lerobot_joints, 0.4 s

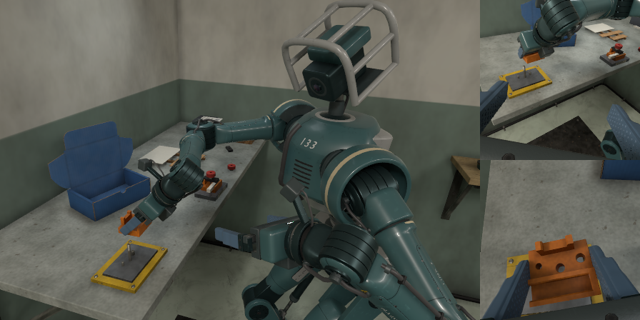R joints 87 -3 -87 80 -136 105 101, 549 36 113, 62 -31 -72, -43 -90 1, 64. L joints -19 56 53 131 126 -76 138, 319 278 237, 43 -84 -34, -90 -41 -14, 110. Torso joints 339. Base. Camera 450 764 585, -20 -90 -39, -98 20 4
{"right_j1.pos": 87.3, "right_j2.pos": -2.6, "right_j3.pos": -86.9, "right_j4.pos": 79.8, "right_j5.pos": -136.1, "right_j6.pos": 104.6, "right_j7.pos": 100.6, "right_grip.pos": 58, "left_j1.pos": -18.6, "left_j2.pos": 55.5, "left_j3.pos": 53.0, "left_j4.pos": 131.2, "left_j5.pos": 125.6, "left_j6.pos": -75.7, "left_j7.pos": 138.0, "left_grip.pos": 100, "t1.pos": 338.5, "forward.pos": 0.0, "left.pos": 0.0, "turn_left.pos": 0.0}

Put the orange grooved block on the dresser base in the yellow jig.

{"right_j1.pos": 89.6, "right_j2.pos": -6.6, "right_j3.pos": -89.9, "right_j4.pos": 75.1, "right_j5.pos": -132.8, "right_j6.pos": 103.1, "right_j7.pos": 103.6, "right_grip.pos": 50, "left_j1.pos": -18.4, "left_j2.pos": 55.9, "left_j3.pos": 53.2, "left_j4.pos": 131.1, "left_j5.pos": 125.9, "left_j6.pos": -75.7, "left_j7.pos": 138.3, "left_grip.pos": 100, "t1.pos": 335.7, "forward.pos": 0.0, "left.pos": 0.0, "turn_left.pos": 0.0}
